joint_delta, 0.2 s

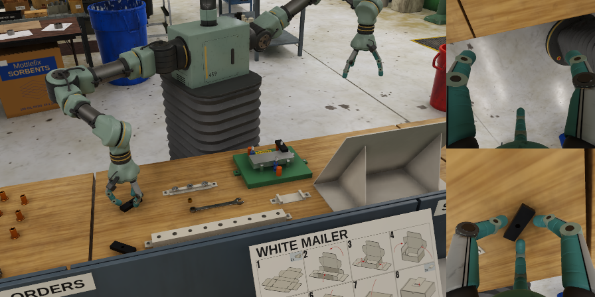R joints 88 89 -104 109 -121 89 -23, 338 -517 23, -1 0 -100, -96 -28 0, 48, tips 0 -32 146, 27 16 147, -28 16 147. L joints -10 121 5 106 -89 91 -100, 375 475 235, 0 0 -100, 0 -100 0, 142, tips 0 82 147, 71 -41 147, -71 -41 147. Torso joints 371. Base. Camera 1321 -791 788, -72 46 -52, 56 83 -3

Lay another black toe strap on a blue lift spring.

R491497495496503482508501t500499500i500501500m501500500 B500500500
